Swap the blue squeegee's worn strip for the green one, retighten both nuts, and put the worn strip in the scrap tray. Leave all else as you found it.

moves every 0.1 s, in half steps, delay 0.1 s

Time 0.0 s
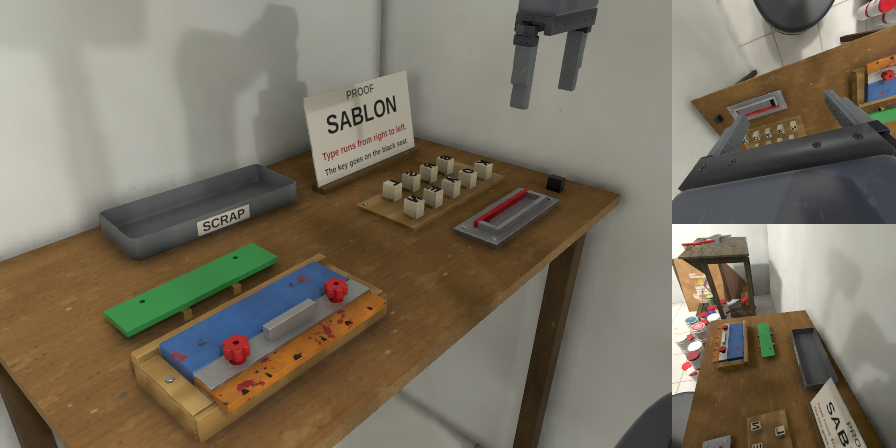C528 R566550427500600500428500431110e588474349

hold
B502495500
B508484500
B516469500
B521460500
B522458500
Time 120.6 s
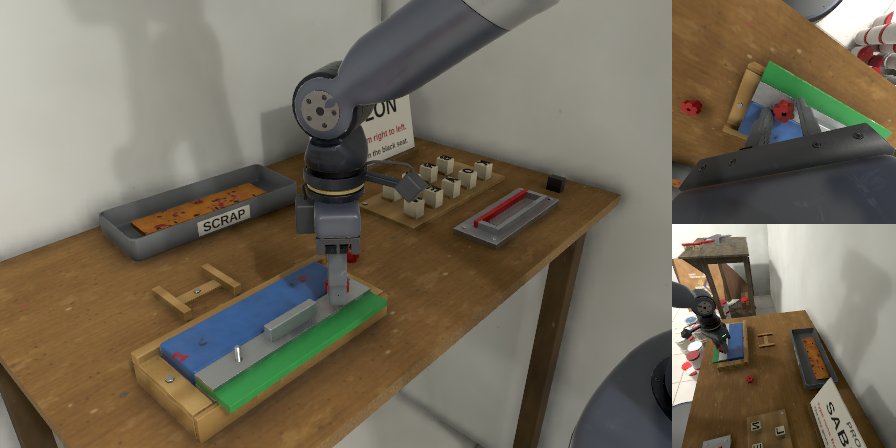C528 R501599393500600500514500401036e559484370

R503498500500382500500
R501498501500380500500
R503498500500380500500
R501500499500384500500
R501500499500400500500
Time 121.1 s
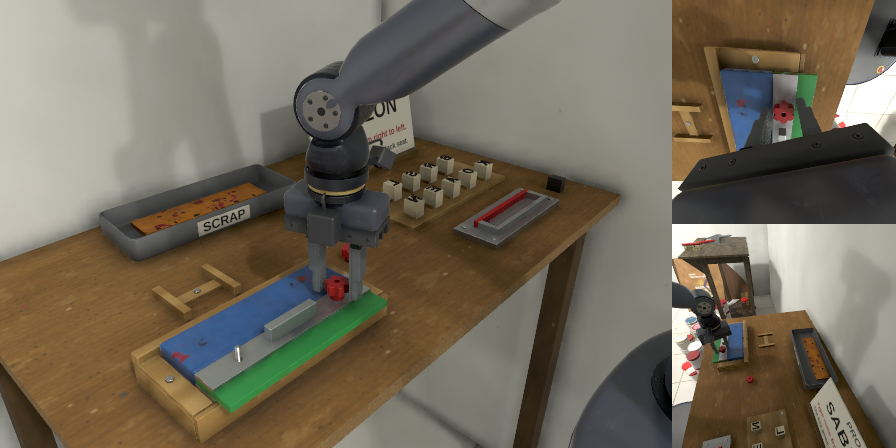C528 R502599393500600500595500470036e559484370

R501498501500422500500
R501498501500450500500
R501498501500476500482
R503500500500490500500
hold
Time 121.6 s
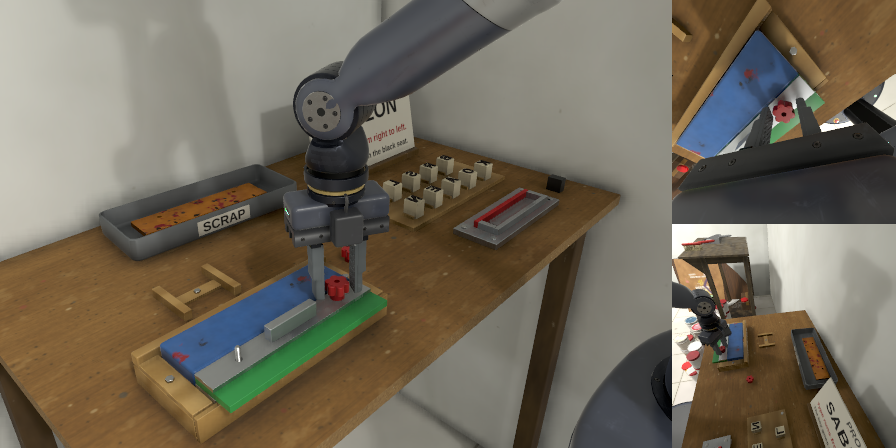C528 R501599393500600500595500531036e559484370

hold
R503498500500510500500
R503498500500550500500
R503498500500594500500
R503498500500614500500
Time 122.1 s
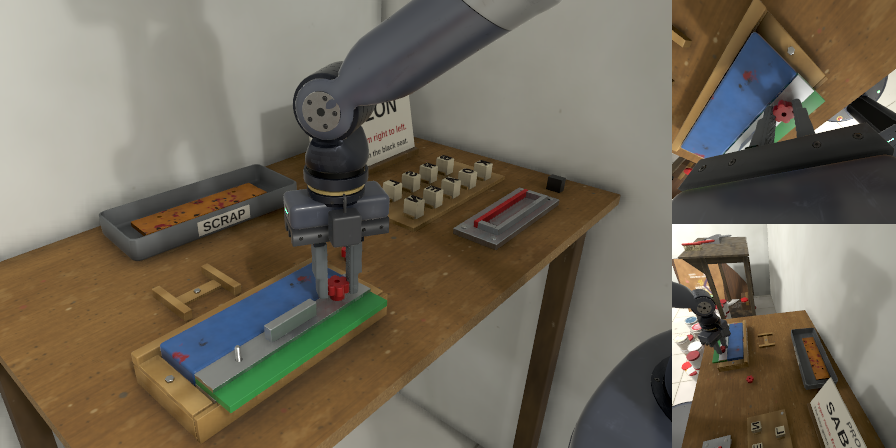C528 R501599393500600500598500518026e559484370

R503498500500620500500
R503498500500620500500
R503498500501622501500
R503498500501620501500
R503500500501618501500
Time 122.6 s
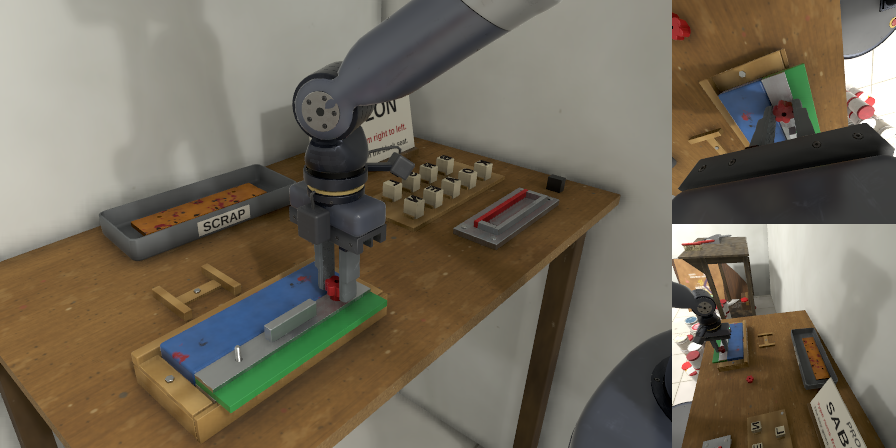C528 R501599393500600500561500420026e559484370

R503500500500618500500
R503500500500622500500
R503500500501620501500
R503498500503620500500
R503498500501620499500
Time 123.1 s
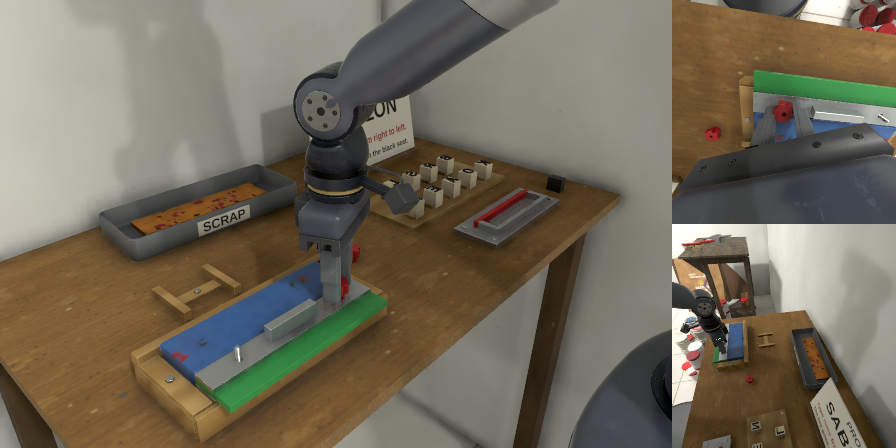C528 R501599393500600499455499410026e559484370

R503498500500618500500
R503500500501620499500
R503500500501620499500
R503498500500620500500
R503498500500620500500
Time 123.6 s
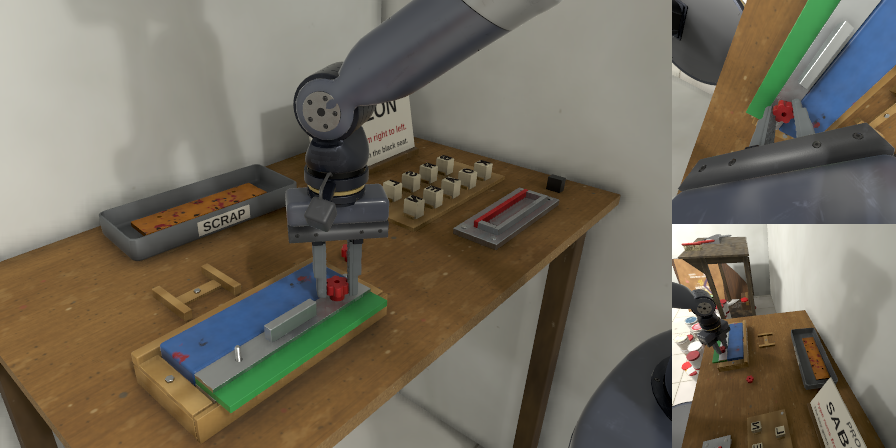C528 R501599393500600500400500501026e559484370

R503498500501620499500
R503498500500618500500
R503498500500618500500
R503500500500616500500
R503498500500602500500
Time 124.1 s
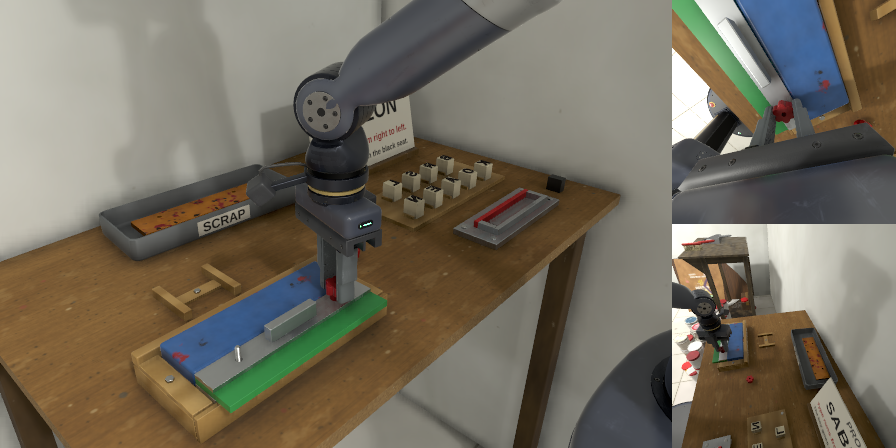C528 R501599393500600500456500590026e559484370

R503498500500580500500
R503498500500552500500
R503498500500526500510
R503498500500510500500
hold
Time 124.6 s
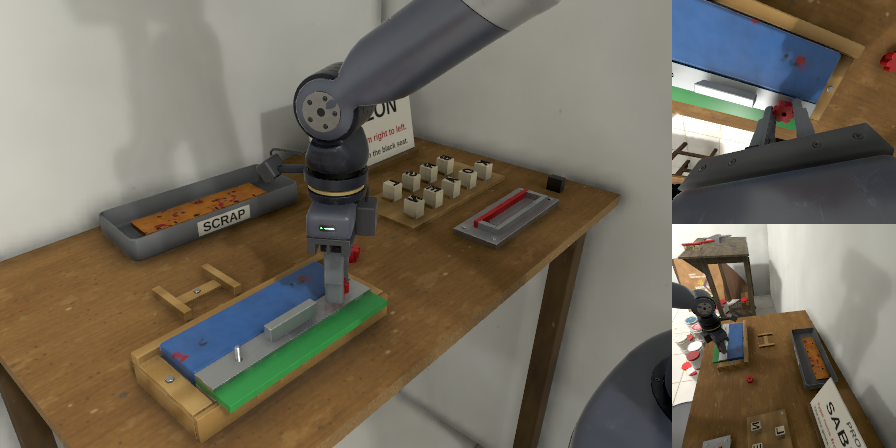C528 R501599393500600500518500598029e559484370

hold
hold
hold
R503500500500450500500
R503500500500400500500
R501500501500382500500
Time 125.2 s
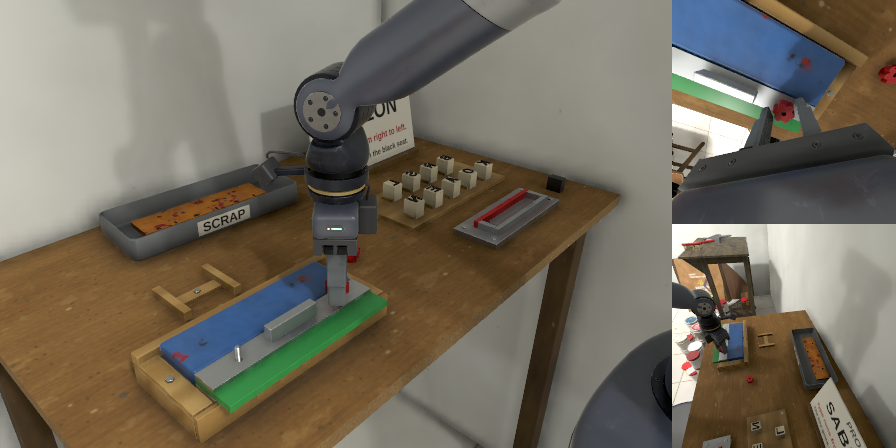C528 R502599393500600500494500600036e559484370

R500498500500380500500
R501498499500382500500
R503498500500380500500
R503498500500382500500
R501498501500382500500
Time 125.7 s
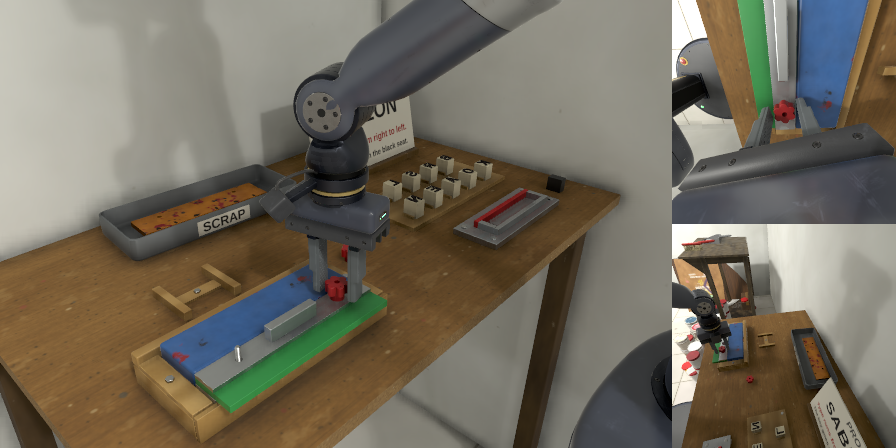C528 R501599393500600500408500539036e559484370

R501500501500380500500
R501500501499380499500
R503498500499380499500
R503498500500380500500
R503500500500380500500
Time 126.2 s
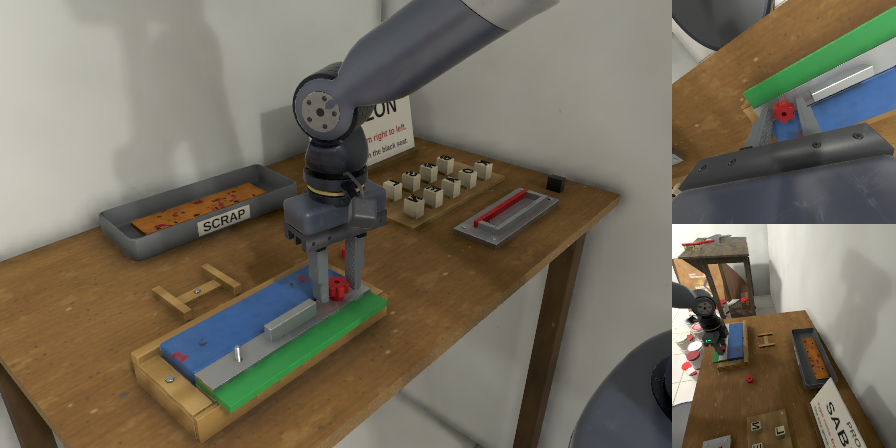C528 R501599393500600500425500434036e559484370

R501500499500382500500
R500498500500382500500
R501498501500380500500
R503498500500380500500
R503500500500380500500
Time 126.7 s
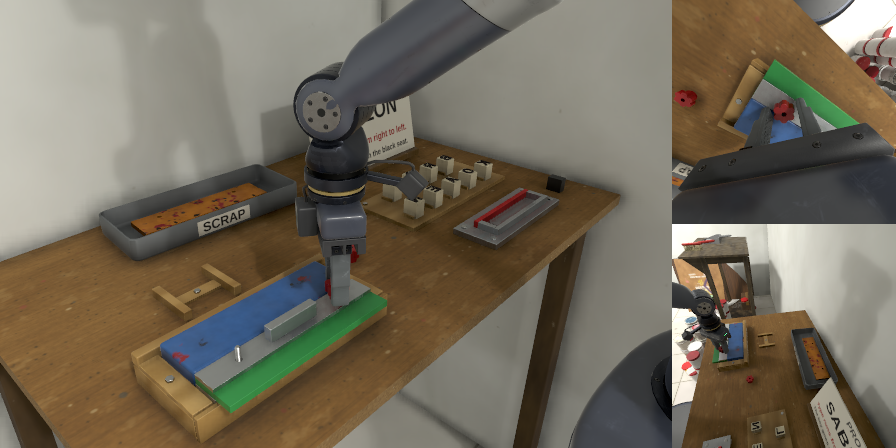C528 R501599393500600500526500403036e559484370

R503498500500382500500
R501498501500380500500
R500498500500380500500
R501500499500384500500
R503500500500400500500
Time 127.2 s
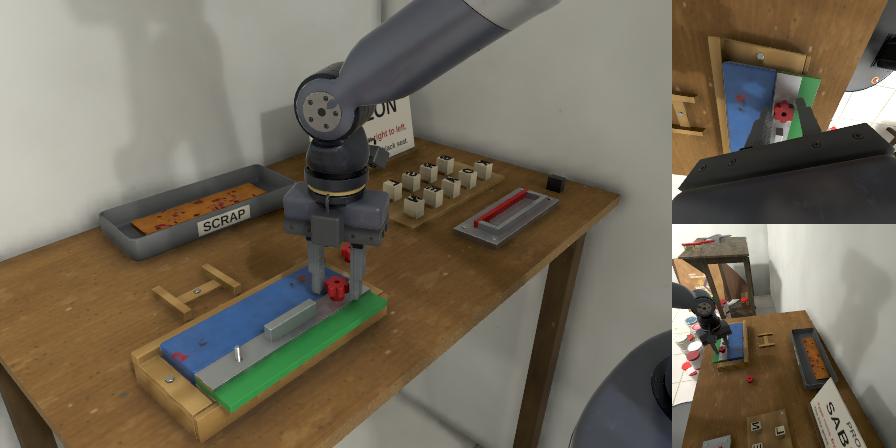C528 R501599393500600500598500481036e559484370

R503498500500420500500
R501498501500450500500
R501498501500476500482
hold
R503500500500498500500
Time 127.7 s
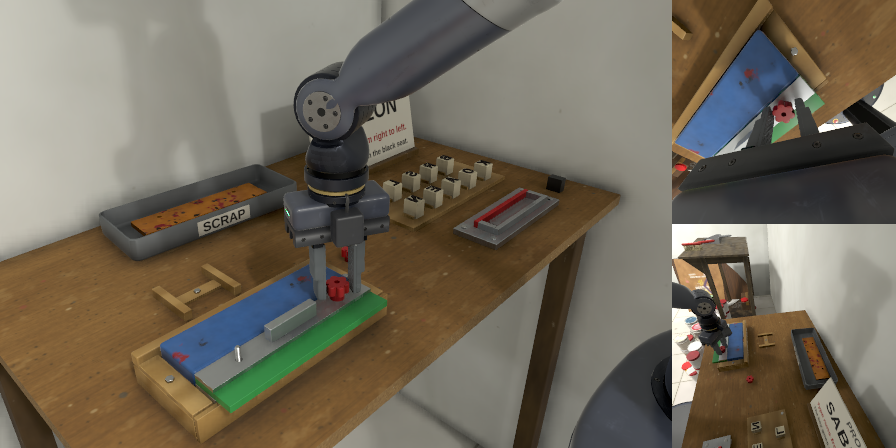C528 R501599393500600500595500532028e559484370

hold
R503500500500508500500
R503500500500550500500
R503500500500594500490
R503500500500614500500
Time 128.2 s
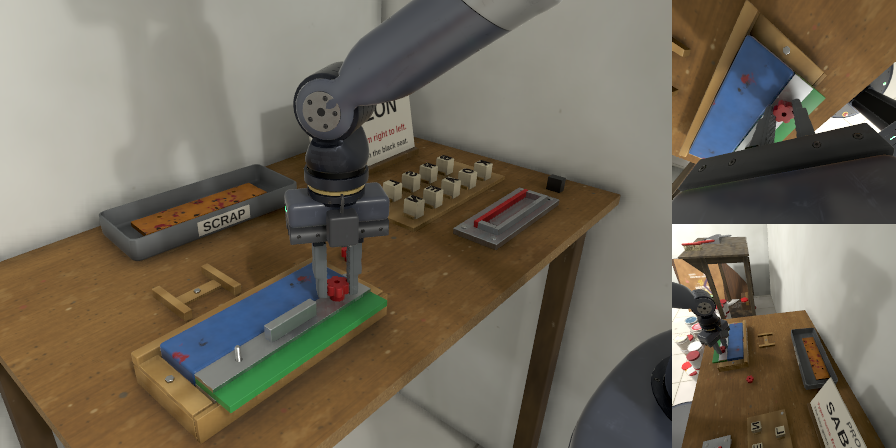C528 R501599393500600500600500508026e559484370

R503500500500618500500
R503500500500620500500
R503500500500620500500
R503500500500620500500
R503500500500620500500
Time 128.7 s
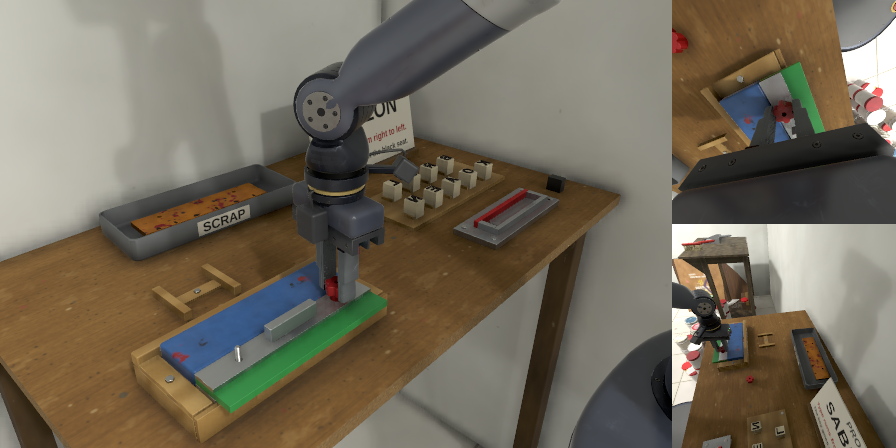C528 R501599393500600500553500415026e559484370

R503500500500622500500
R503500500500620500500
R503500500501620499500
R503500500501618499500
R503500500500618500500
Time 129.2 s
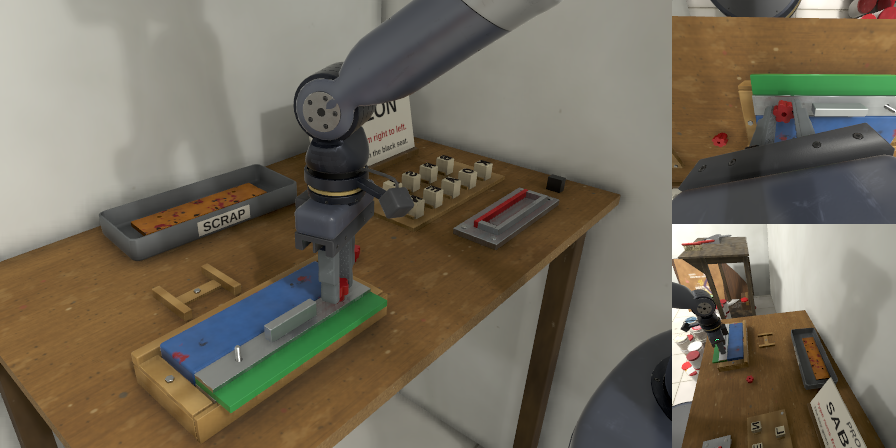C528 R501599393500600500446500416026e559484370

R503500500501620499500
R503500500501620499500
R503500500501620499500
R503500500501620499500
R503500500500618500500
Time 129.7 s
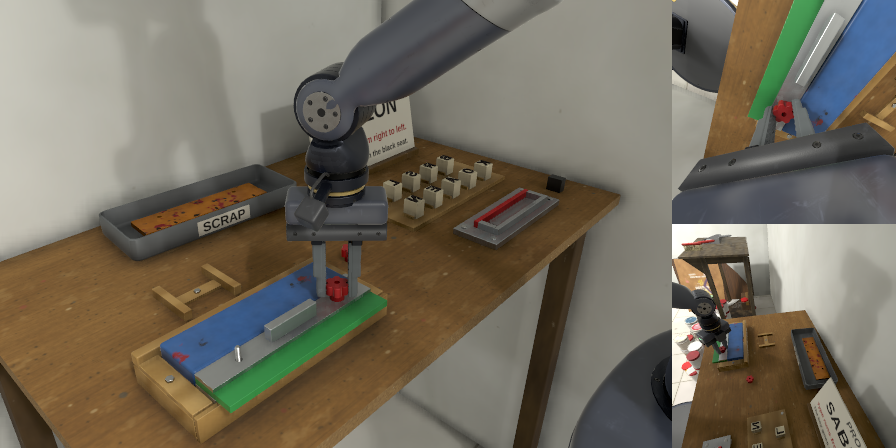C528 R501599393500600500401500512026e559484370

R503500500500620500500
R503500500500622500500
R503500500500620500500
R503500500500616500500
R503500500500600500500
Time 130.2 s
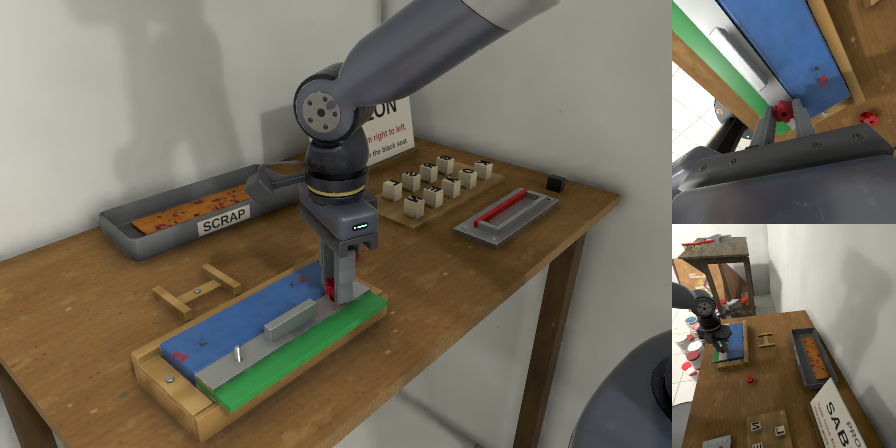C528 R501599393500600500467500594026e559484370

R503500500500578500500
R503500500500552500500
R503500500500526500510
R503500500500510500500
hold
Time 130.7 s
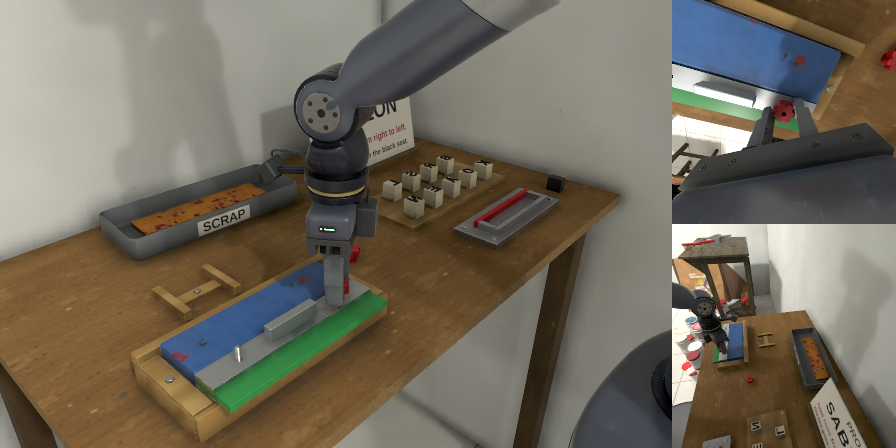C528 R501599393500600500518500598035e559484370

hold
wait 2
R503498500500450500500
R503498500500400500500
R503498500500382500500
R501498501500382500500
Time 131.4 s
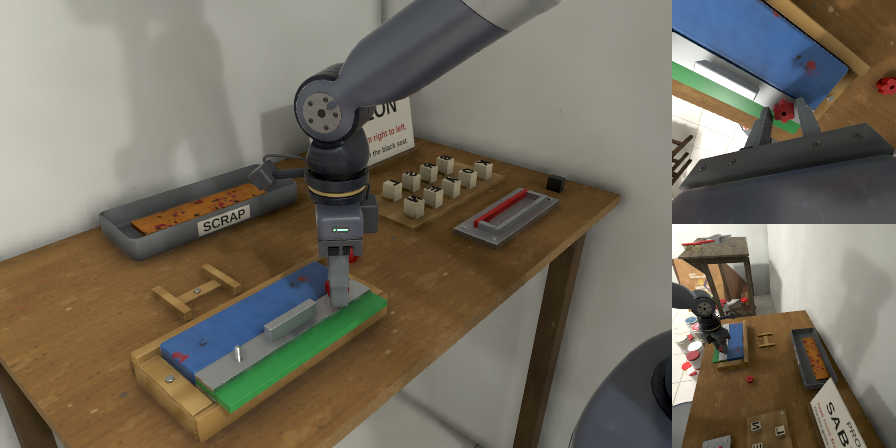C528 R502599393500600500483500599036e559484370

R500498500500380500500
R501500499500382500500
R503500500500380500500
R503498500500380500500
R501498501500380500500
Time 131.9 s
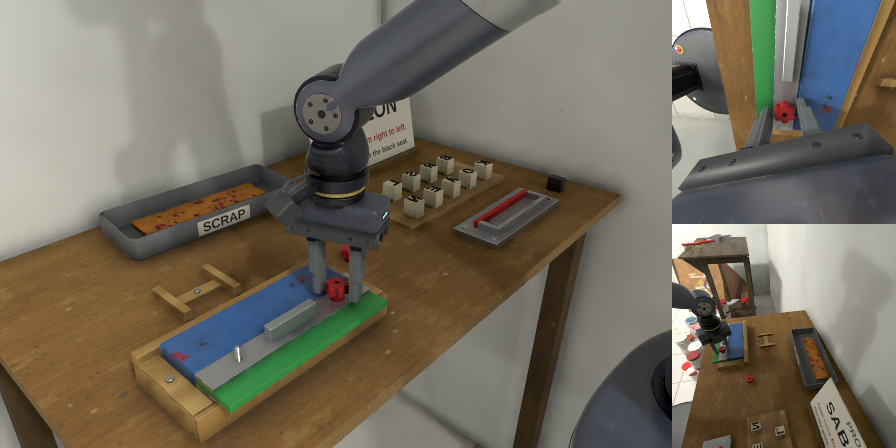C528 R501599393500600500404500529036e559484370

R501498501499380499500
R501500501499380499500
R503500500500380500500
R503500500500382500500
R501498499500378500500
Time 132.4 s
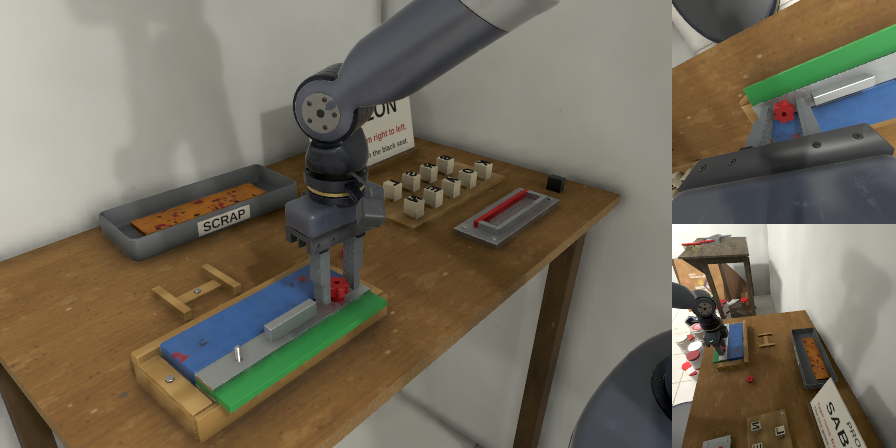C528 R501599393500600500432500427036e559484370

R501498499500380500500
R503498500500380500500
R501498501500380500500
R501498501500380500500
R503500500500382500500
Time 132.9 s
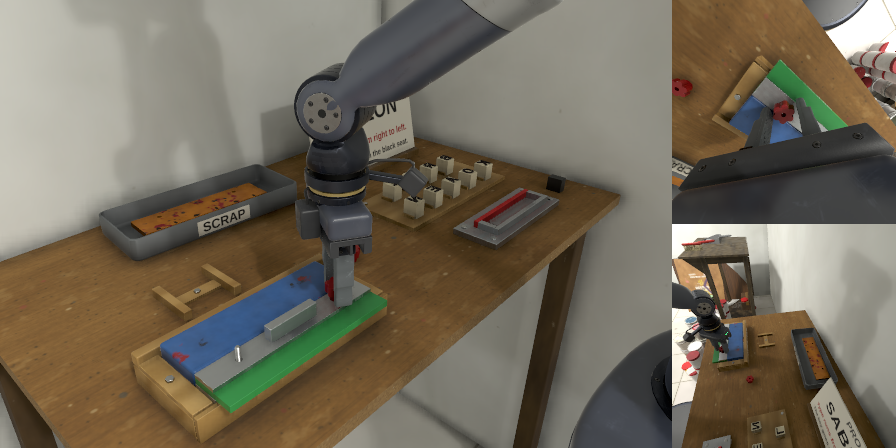C528 R501599393500600500537500407036e559484370

R503500500500380500500
R503498500500380500500
R501498501500382500500
R501498501500400500500
R501500499500420500500
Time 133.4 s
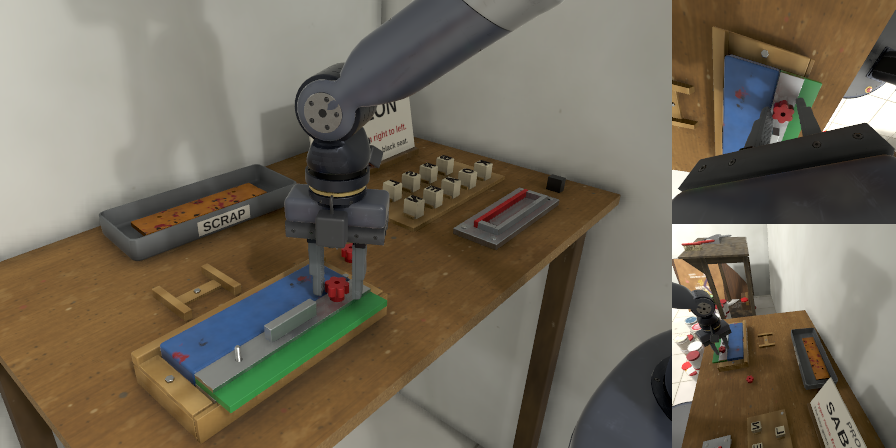C528 R502599393500600500600500491036e559484370

R501500499500450500500
R503498500500474500482
hold
hold
R503500500
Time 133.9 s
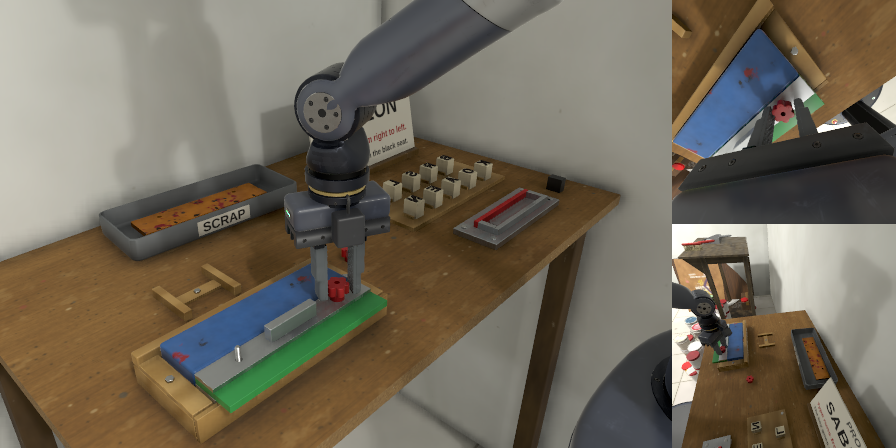C528 R501599393500600500594500533027e559484370

R503500500500508500500
R503500500500550500500
R503500500500594500500
R503500500500614500500
R503500500500620500500
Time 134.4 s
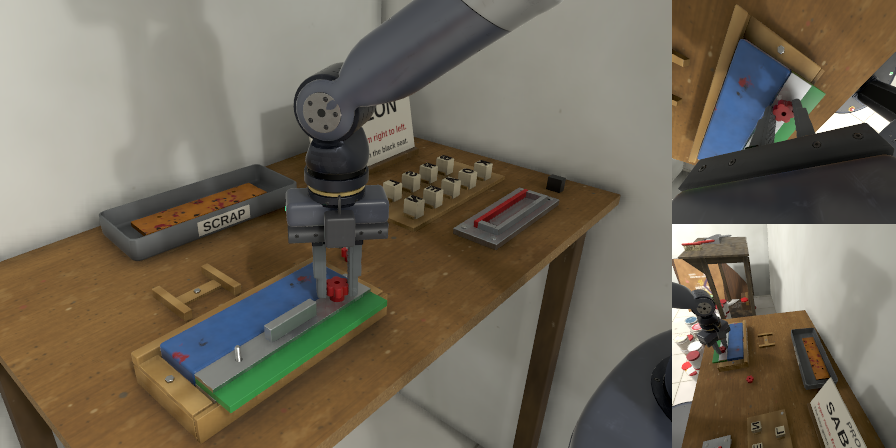C528 R501599393500600500600500498026e559484370

R503500500500620500500
R503500500500620500500
R503500500500622500500
R504500499500620500500
R504500499500620500500
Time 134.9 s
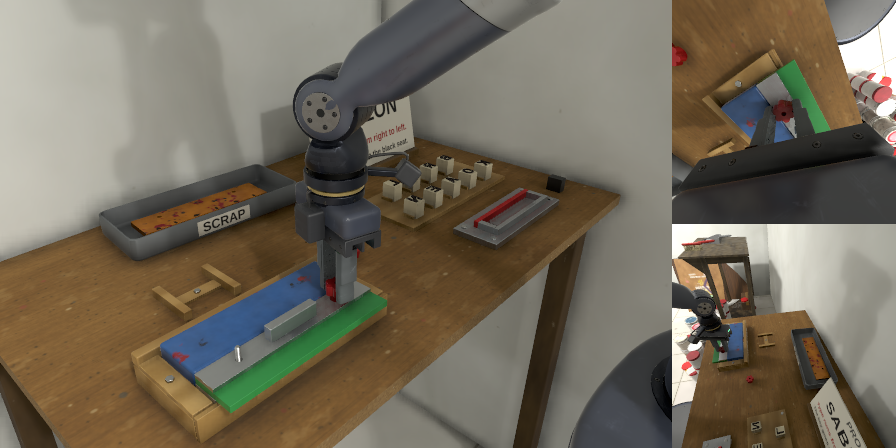C528 R501599393500600500542500409026e559484370

R504500499500618500500
R504500499500620500500
R504500499500620500500
R504500499500620500500
R504500499500620500500
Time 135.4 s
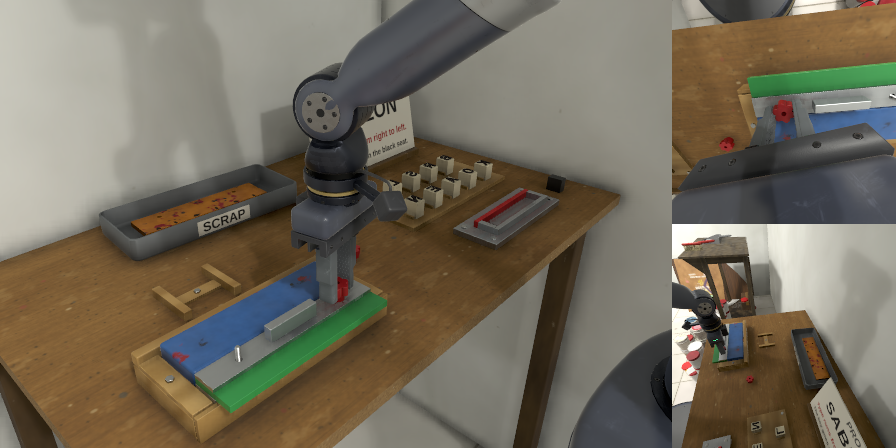C528 R501599393500600500437500422026e559484370

R504500499500622500500
R504500499500618500500
R504500499501620501500
R504500499501620501500
R504500499500618500500
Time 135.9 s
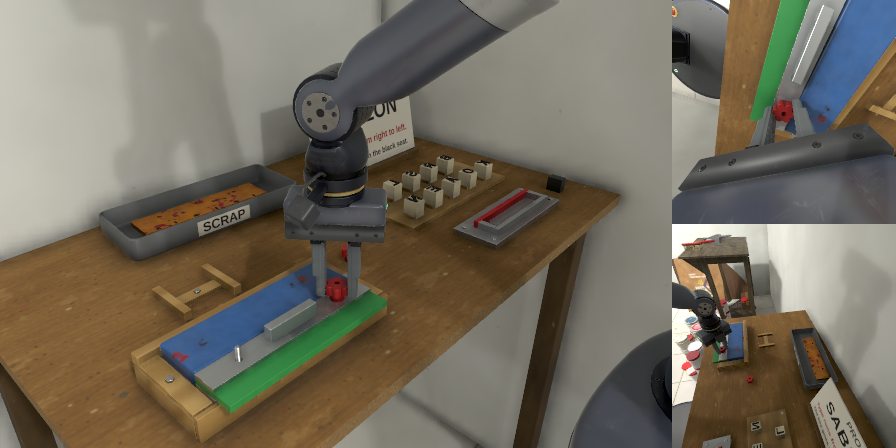C528 R501599393500600500403500523026e559484370

R504500499500618500500
R503500500501622501500
R503500500503618500500
R503500500501602499500
R503500500501580499500
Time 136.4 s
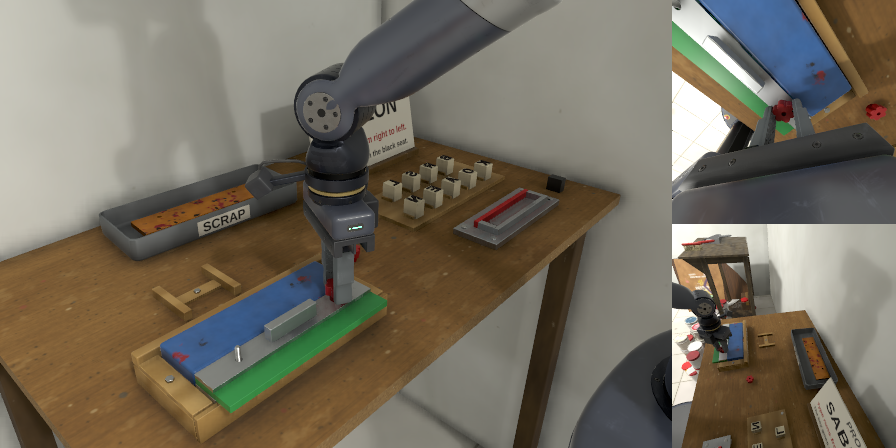C528 R501599393500600499477501597026e559484370

R503500500501550499500
R503500500501524499510
R503500500501510499500
hold
hold
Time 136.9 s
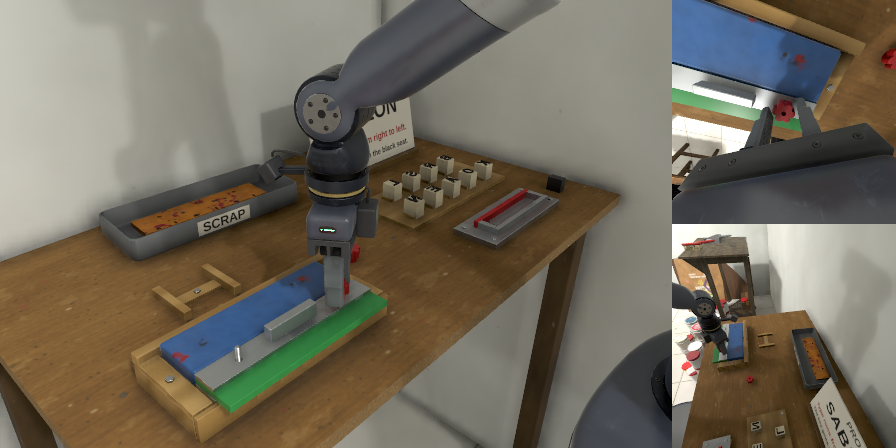C528 R502600393500600500519500598036e559484370

hold
hold
R503498500500450500500
R503498500500400500500
R501498499499382501500
R500498500499382501500
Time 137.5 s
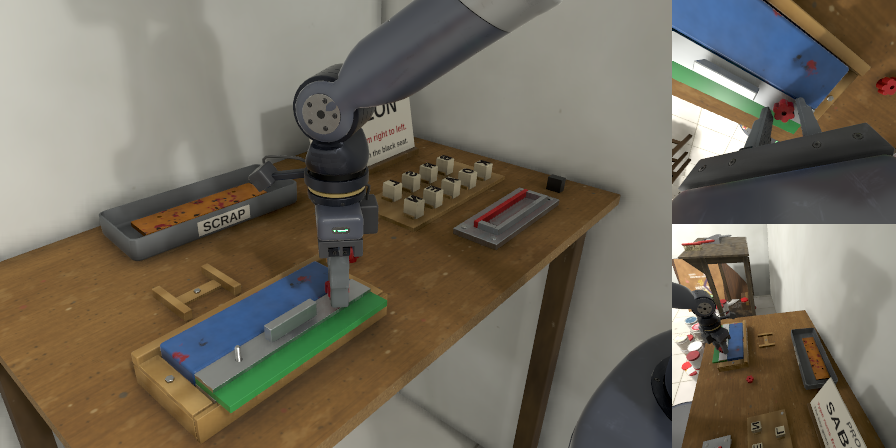C528 R502599393501600500482500598036e559484370

R501500501500382500500
R501500501500380500500
R503498500500380500500
R503498500500382500500
R503498500500382500500
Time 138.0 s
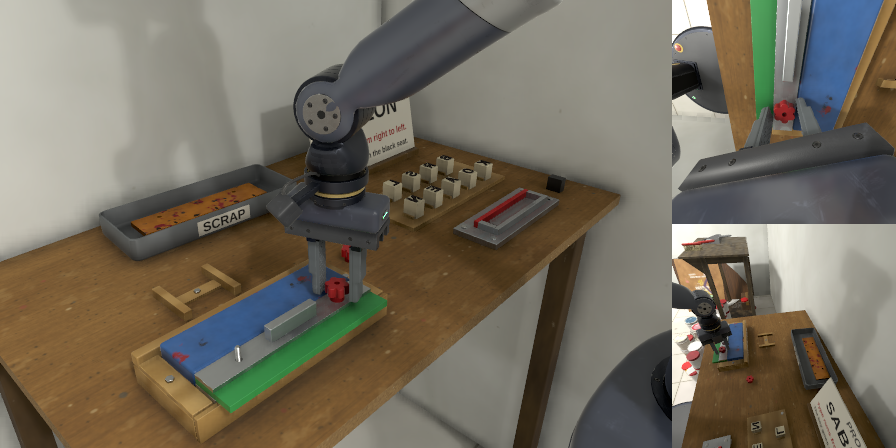C528 R502599393500600500404500528036e559484370

R501500501500380500500
R501500501499380499500
R501498499499382499500
R501498499500382500500
R503498500500380500500
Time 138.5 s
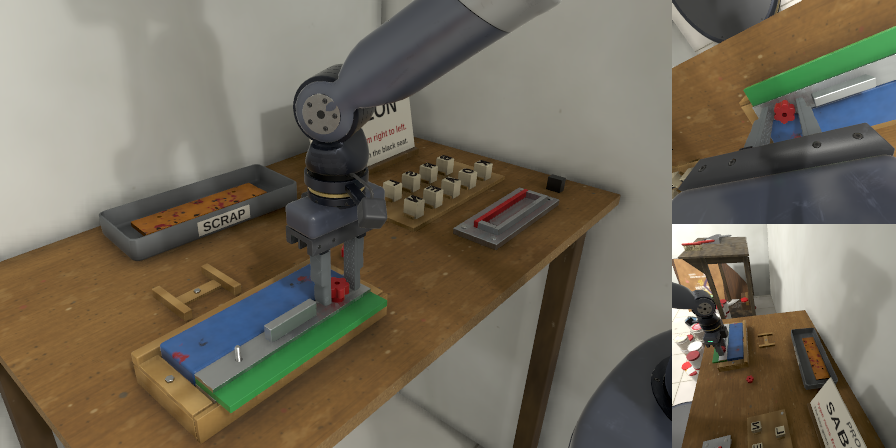C528 R501599393500600500433500426036e559484370

R501500501500380500500
R501500501500380500500
R503498500500380500500
R503498500500380500500
R503498500500380500500
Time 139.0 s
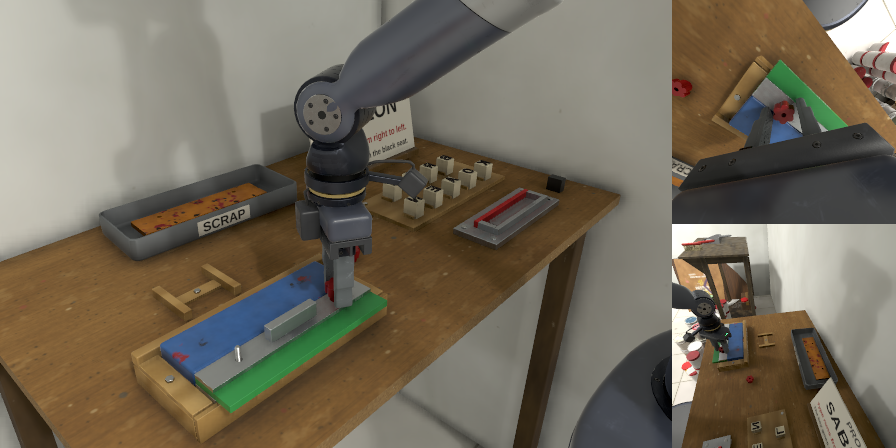C528 R502599393500600500536500407036e559484370

R501500501500380500500
R500498500500380500500
R501498499500384500500
R503498500500400500500
R503500500500420500500
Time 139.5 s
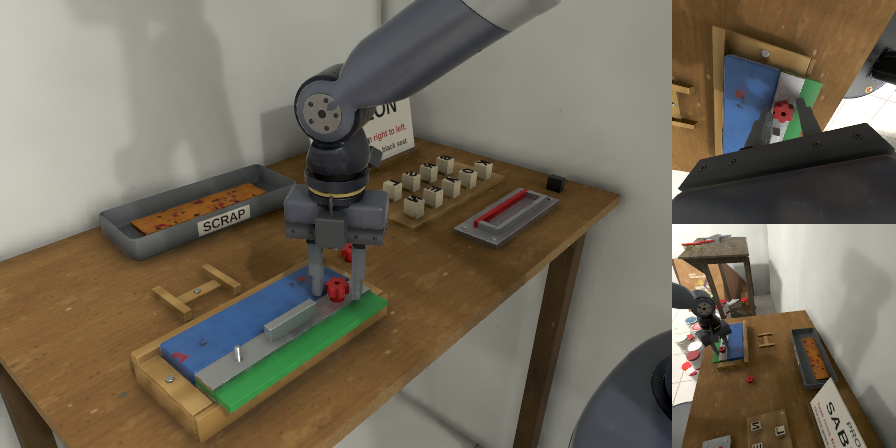C528 R502599393500600500600500491036e559484370

R501500501500450500500
R501500501500476500482
R501498501500490500500
hold
hold
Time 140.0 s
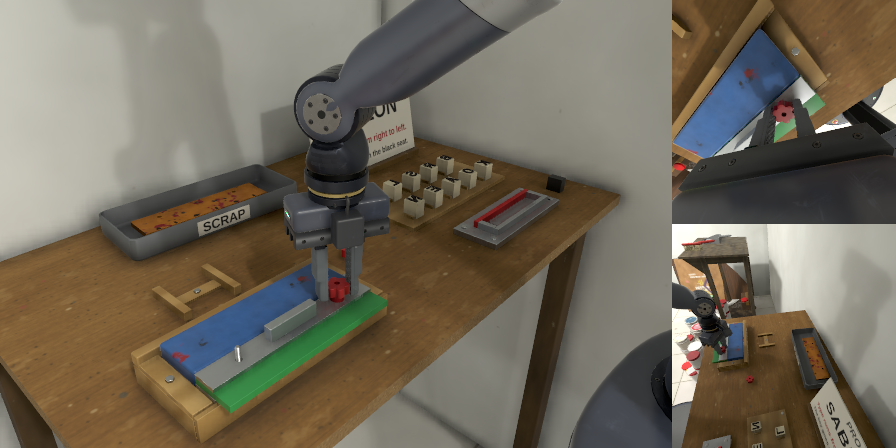C528 R501600393500600500594500533027e559484370

R504498499500510500500
R504498499500550500500
R504498499500592500500
R504498499500614500500
R503498500500618500500
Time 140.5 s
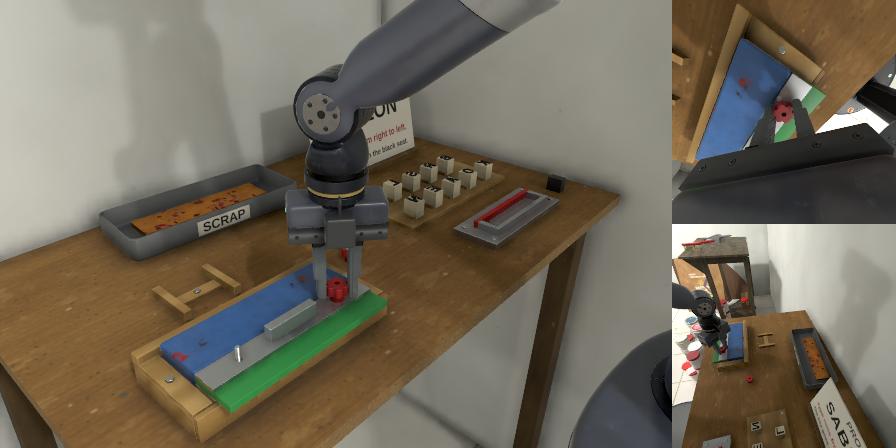C528 R501600393500600500600500500026e559484370

R503498500500620500500
R503498500500620500500
R503498500501618501500
R503498500501616501500
R503498500501618501500
